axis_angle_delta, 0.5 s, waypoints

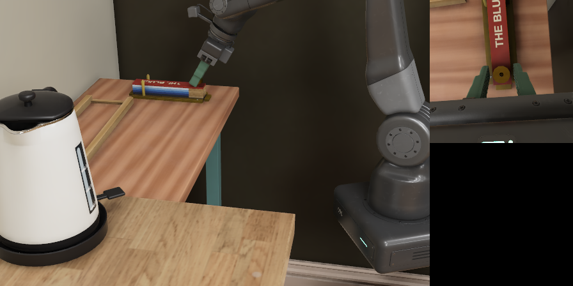R 445 -378 56, 44 -21 -87, -44 -90 0, 37. Camera 743 1129 620, -20 -88 -44, -97 23 -2

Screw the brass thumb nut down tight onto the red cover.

position: 0.0 0.0 -0.1; rotation: 0.27 0.83 0.50 31.7
